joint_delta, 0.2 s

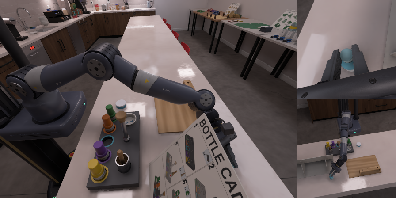R joints 14 79 27 -48 50 74, 777 -313 68, 32 -67 -67, -90 -43 0, 22. Torso joints 565. Base. Camera 527 -490 508, 2 77 -63, 100 -6 -4

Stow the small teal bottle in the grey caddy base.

R499495506499500502478 B500500500
